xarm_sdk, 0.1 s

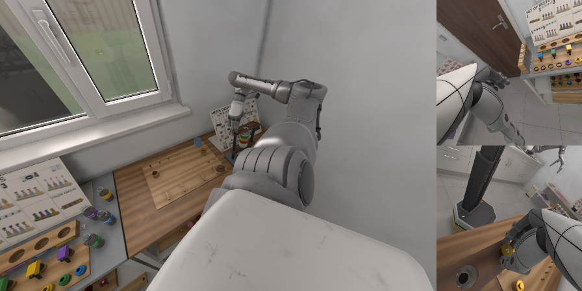R 257 -710 278, 0 0 -100, 0 100 0, 21, tips 15 30 134, 26 68 136, 7 67 135, -11 43 70. L 451 510 373, 0 0 -100, -100 0 0, 104, tips 9 10 133, 25 -112 135, 6 -113 135, -11 -113 131. Base. Head -66 44. Camera 86 -76 777, 29 -66 -70, -91 -40 0
right.set_servo_cartesian([256.8, -709.8, 278.3, 179.9, 0.0, -179.8])
right.set_gripper_position(174)
right.move_thumb(15.3, 30.2, 133.7)
right.move_index(25.6, 67.7, 135.6)
right.move_middle(6.8, 67.4, 135.2)
right.move_ring(-10.6, 43.5, 70.4)
left.set_servo_cartesian([451.2, 509.8, 373.2, -179.9, 0.2, -90.1])
left.set_gripper_position(850)
left.move_thumb(8.8, 10.0, 133.1)
left.move_index(24.9, -112.4, 134.9)
left.move_middle(6.5, -112.6, 135.3)
left.move_ring(-11.3, -113.3, 131.3)
base.move(0.0, 0.0, 0.0)
head.move(-66.1, 44.1)

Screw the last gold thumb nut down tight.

right.set_servo_cartesian([256.4, -710.4, 278.0, 180.0, -0.1, -179.9])
right.set_gripper_position(42)
right.move_thumb(16.0, 41.7, 131.0)
right.move_index(24.4, 61.2, 133.8)
right.move_middle(6.8, 62.8, 132.8)
right.move_ring(-10.6, 43.5, 67.4)
left.set_servo_cartesian([451.1, 509.4, 372.6, -180.0, 0.1, -90.1])
base.move(-0.1, 0.0, 0.0)
